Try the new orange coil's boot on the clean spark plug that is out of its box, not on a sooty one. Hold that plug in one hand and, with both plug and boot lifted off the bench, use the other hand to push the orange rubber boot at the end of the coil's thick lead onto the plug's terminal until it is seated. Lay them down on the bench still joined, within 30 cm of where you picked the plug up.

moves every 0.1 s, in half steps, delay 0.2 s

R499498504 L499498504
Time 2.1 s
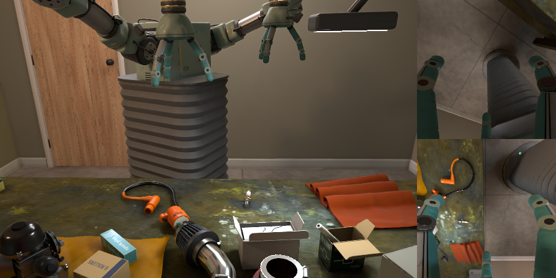C519 R478526450500600500554500584142t500418647i571541647m429541647e408470446 L552520510500600500446500416142t500582647i571459647m429459647e572476576

hold
R496498499500502500500
R493498493500504498500
R490498486501508496500
R485500479501510494500e480516500
R481502472501514492500e473520501
R476506465503516492500e469524503
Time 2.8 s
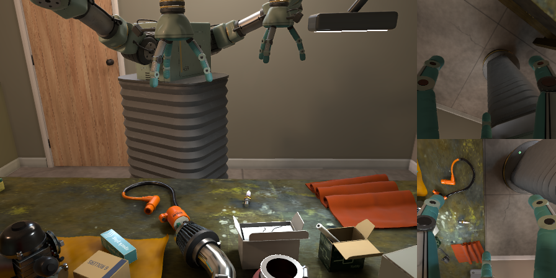C519 R477526449501600501556499583142t500418647i571541647m429541647e405472446 L552520510500600500446500416142t500582647i571459647m429459647e572476576

R473508459504520491500e465536500
R472514454506522491500e464542500
R470520452506524489500e464552498
R470528450508522489500e462558497
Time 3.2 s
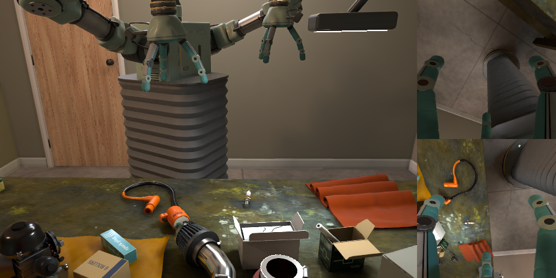C519 R474527444505600502562495578142t500418647i571541647m429541647e401475446 L552520510500600500446500416142t500582647i571459647m429459647e572476576

R470536450510522488500e466566496
R474544451512522488500e473572493
R480554454514522488500e481578491
R489560459514520490500e490582488
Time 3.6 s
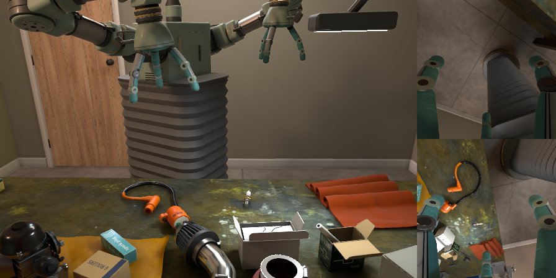C519 R469532434513599506572486568142t500418647i571541647m429541647e393488446 L552519510500600500446500416142t500582647i571459647m429459647e572476576

R499568463516516491500e499588486
R510574469516512493500e513590482
R523576476516508493500e524594478
R536578482513504494500e541590475 Le498500498
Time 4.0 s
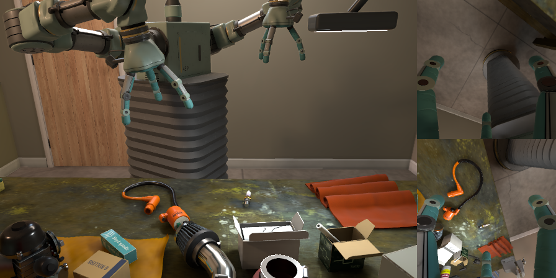C519 R468543427521597513578476558142t500418647i571541647m429541647e392501444 L552520510500600500446500416142t500582647i571459647m429459647e572476576

R549576488513502496500e554586473
R562572493511498498500e570578470
R578568498508494501500e587570467
R583556501506490503500e595556468
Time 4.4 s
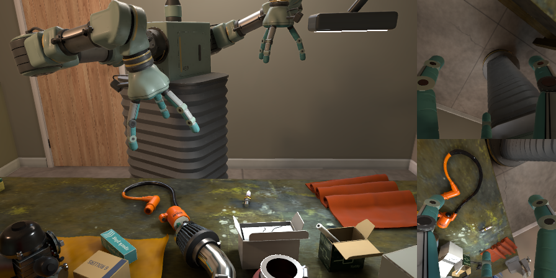C519 R474555423524595521579469553142t500418647i571541647m429541647e399515440 L552520510500600500446500416142t500582647i571459647m429459647e572476576

R589546504501488506500e599540471
R589534504497486508500e600522473
R588524506492484509500e604510476
R587514503490484508500e601498480
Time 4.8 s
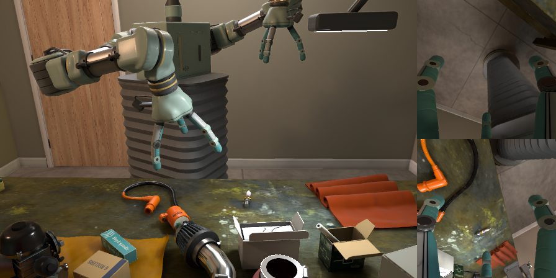C519 R488565423521594525576468556142t500418647i571541647m429541647e413522435 L552520510500600500446500416142t500582647i571459647m429459647e572476576

R583506503488484510500e601490484
R577496500484486511500e596478487
R572488497482486511500e593474490
R564480495480488511500e587466493
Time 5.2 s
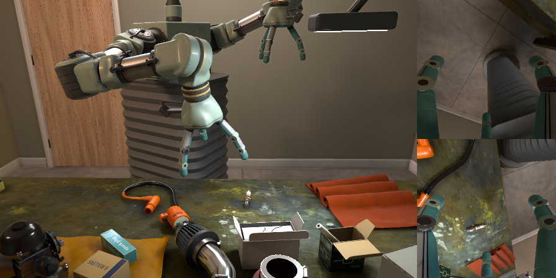C519 R501568423513597522572475564142t500418647i571541647m429541647e429521432 L552520510500600500446500416142t500582647i571459647m429459647e572476576

R556476494480490511500e576466497
R548474492480490511500e567462500
R542472491482492509500e563460501
R534472490482494507500
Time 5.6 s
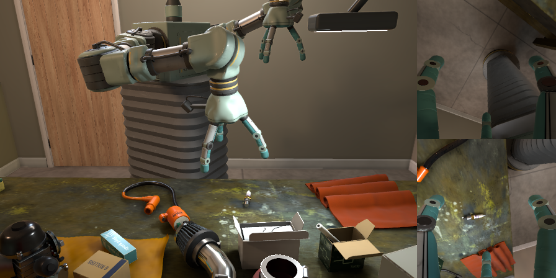C519 R512566421506599512569487571142t500418647i571541647m429541647e441515432 L552520510500600500446500416142t500582647i571459647m429459647e572476576

R528474491485496505500
R519478493487496506500
R513482496
R508488499493498503500
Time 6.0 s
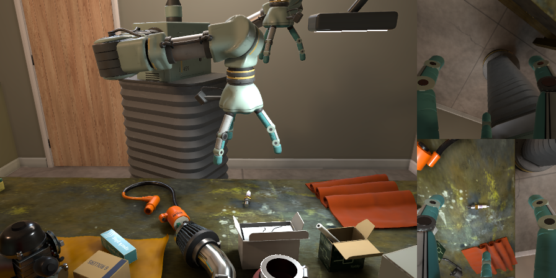C519 R517562419502600503567496574142t500418647i571541647m429541647e448510432 L552520510500600500446500416142t500582647i571459647m429459647e572476576

hold
hold
hold
hold
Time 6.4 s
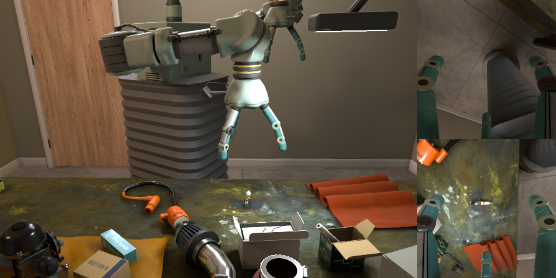C519 R519560418500600500566500575142t500418647i571541647m429541647e450509432 L552520510500600500446500416142t500582647i571459647m429459647e572476576

hold
R499494506
hold
hold
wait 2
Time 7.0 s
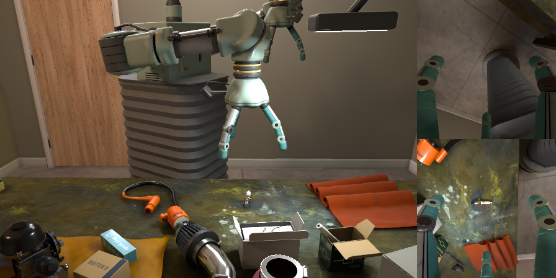C519 R519560419500600500566500575142t500418647i571541647m429541647e450509432 L552520510500600500446500416142t500582647i571459647m429459647e572476576

Rt500507500i494496500m506496500 L495504495493500503500t500492500i493504500m507504500
R497500504t500512500i490494500m510494500 L488510486489500506500t500488500i489506500m511506500
R499502504t500511500i490494500m510494500 L479524468477500512500t500489500i490506500m510506500
R499506504t500509499i491495499m509495499 L472536452469502517500t500491500i491505500m509505500
R499506504t500506500i491495500m509495500 L466546439460502521500t500494500i490506500m510506500
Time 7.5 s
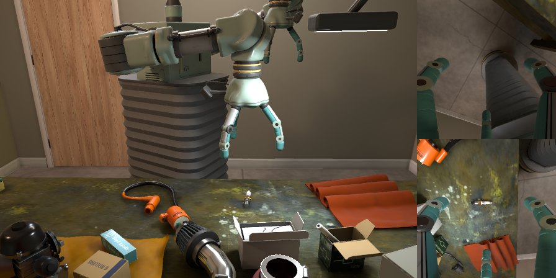C519 R519560419500600500566500575126t500429647i562535647m438535647e450509432 L550521507497600495446494416126t500571647i561465647m439465647e573479575

R499508504t500505500i490495500m510495500 L463552432455502522500t500495500i490506500m510506500
R499508504t500506500i490494500m510494500 L462552430453502524500t500495500i491505500m509505500
R499508504t500507500i490494500m510494500 L460554428453502524500t500493500i490506500m510506500e512632490
R499508504t500508500i490494500m510494500 L460554428453502524500t500492500i490506500m510506500
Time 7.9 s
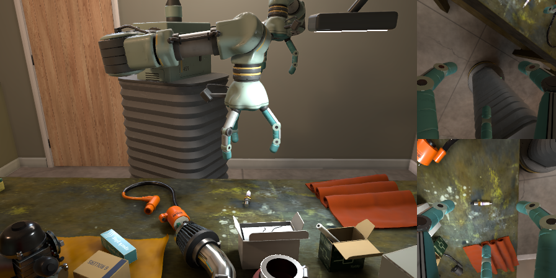C519 R519562419500600500566500575105t500436647i551529647m449529647e449510432 L545529496486595473447469421105t500564647i551471647m449471647e577496574

R499508504t500508500i490494500m510494500 L458556427453502524500t500492500i490506500m510506500
R500508502t500508500i490494500m510494500 L460554428453500522500t500492500i490506500m510506500
R500508502t500508500i490494500m510494500 L460554430453500522500t500492500i490506500m510506500
R500508502t500509500i489494500m511494500 L460554428451500522500t500491500i489506500m511506500e465650494
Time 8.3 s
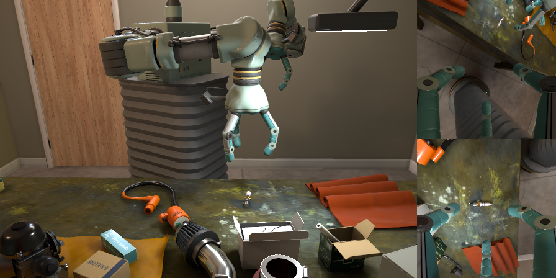C519 R519564419500600500566500575081t500446647i539523647m461523647e449511432 L538538483473582450452444433081t500554647i539477647m461477647e577517573

R499508504t500511500i489494500m511494500 L460556428451502524500t500490500i489506500m511506500e453650491
R499508504t500512500i489494500m511494500 L458558427451502524500t500488500i489506500m511506500
R499508504t500512500i495497500m505497500 L460558428453500522500t500488500i490506500m510506500
R499510504t500512500i496498500m504498500 L458558427453500522500t500487500i495503500m505503500
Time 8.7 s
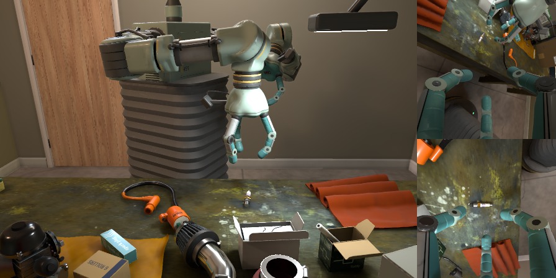C519 R519566419500600500566500575054t500458647i527516647m473516647e449512432 L531547470463563431460423451054t500543647i527484647m473484647e571540571

R499508504t500509500 L460556428453500522500t500487500i496502500m504502500
R499508504t500506498i489494496m511494496 L460556428451500522500t500493499i498501499m502501499
R500508502t500503500i499499500m501499500 L462554430454500520500t500493497i489506495m511506495
R500508502t500506498i494496497m506496497 L470544442462498518500t500496500i499501500m501501500
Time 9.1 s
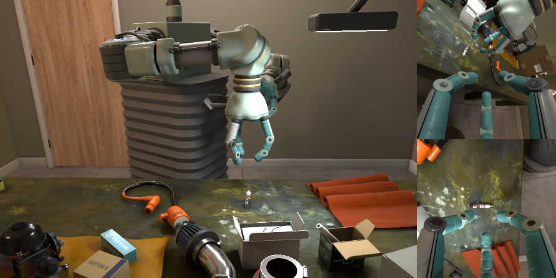C519 R519568419500600500566500575038t500470646i522513646m478513646e449513432 L525556457456538418471408473035t500528647i521488647m479488647e558560570

R500508502t500512497i489493495m511493495 L477532457471498513500t500494499i494504498m506504498
R499508504t500501500i501501500m499501500 L486518477482498509500t500489497i489506495m511506495
R501508504t500498502i506504503m494504503 Lt500499500i503498501m497498501
R501508504 L496500499
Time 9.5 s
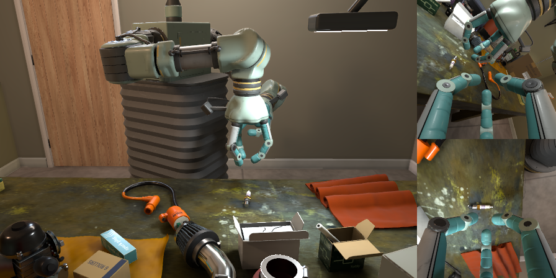C519 R519570418500600500566500575018t500479644i513507643m487507643e450514432 L520562449454519413479403490019t500521645i514492644m486492644e547571568

R499508504t500498501 Lt500505503
R499508504
R499506504
Ri501500500m499500500
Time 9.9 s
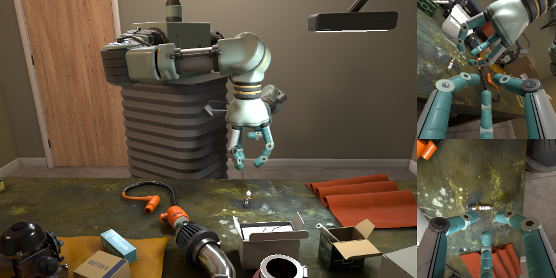C519 R519572419500600500566500575036t500474647i522513647m478513647e450515432 L520562448454517413480402491029t500523647i519489646m481489646e545571568

R499500504
hold
hold
hold
L499496504
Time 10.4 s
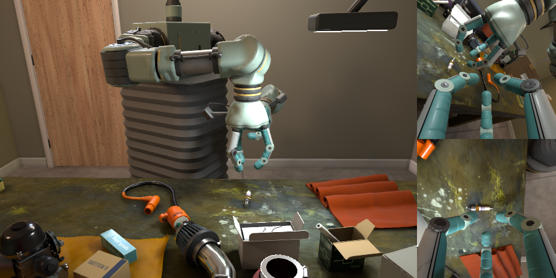C519 R519572419500600500566500575037t500474647i523513647m477513647e450515432 L520562448454517413480402491029t500523647i520489646m480489646e545571568

L499494506
L499494508
hold
hold
L497496504
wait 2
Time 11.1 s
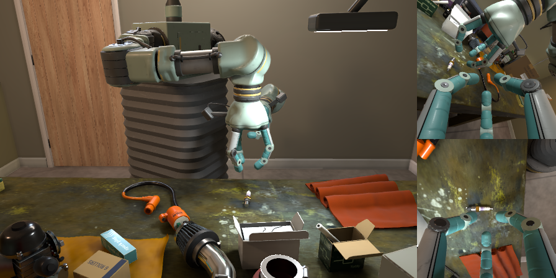C519 R519572419500600500566500575037t500474647i523513647m477513647e450516432 L520562449454517413480402491029t500523647i520489646m480489646e546571568

R500506502500502500500
R500518502
R500540502
R502558502500502498500
R502568500500504498500
R502568502
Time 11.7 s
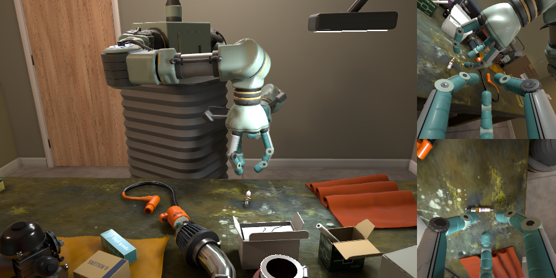C519 R519576419500600500567500575037t500474647i523513647m477513647e450518433 L520562449454517413480402491029t500523647i520489646m480489646e546571568

R500558502
R500546502
R500534502
R500526502
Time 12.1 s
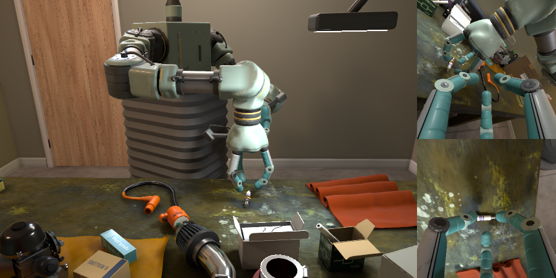C519 R520587418500600501568499573037t500474647i523513647m477513647e450524433 L520562449454517413480402491029t500523647i520489646m480489646e546571568

R497516504
R497510504
hold
hold
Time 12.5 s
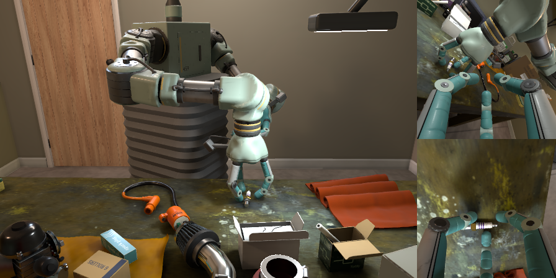C519 R520592418501600500568499573037t500474647i523513647m477513647e451526434 L520562449454517413480402491029t500523647i520489646m480489646e546571568

Ri500501500
hold
Rm501501500
hold
R500502502t500499501
R500498502
Rt500504500i496498500m505498500
Rt500505500
R499498504m504497500
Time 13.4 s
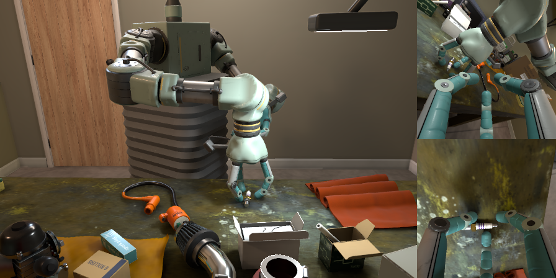C519 R520592418501600500568499573036t500474647i523513646m477513647e451526434 L520562449454517413480402491029t500523647i520489646m480489646e546571568

Rt500505500i496498500m504497500
Rt500505500i496498500m504497500
Rt500505500i496498500m504497500
Rt500505500i496497500m505497500
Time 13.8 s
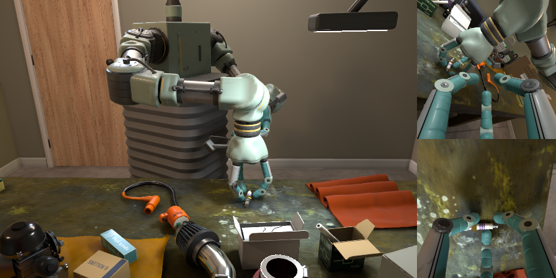C519 R520592418501600500568499573025t500480647i518511646m482510647e450526434 L520562449454517413480402491029t500523647i520489646m480489646e546571568

Rt500505500i496497500
Rt500505500i496497500m505498500
Rt500505500i495498500m501500500
Rt500500499i497499500
